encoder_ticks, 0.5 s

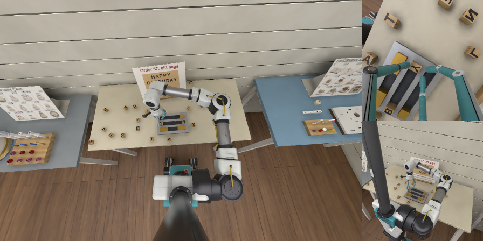R joints 98 4 -88 85 -86 92 -106, 455 159 50, -2 1 -100, 99 11 -2, 34, tips 0 -40 199, 13 7 200, -13 8 199. Torso joints 280. Base. Camera 117 -2 919, 36 1 -93, 1 -100 0
3165,2095,1041,3013,1066,3094,845,34,0,-40,199,13,7,200,-13,8,199,280,0,0,2048

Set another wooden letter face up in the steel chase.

3167,1963,1034,2630,1073,3122,588,33,0,-39,200,13,8,200,-13,8,199,280,0,0,2048
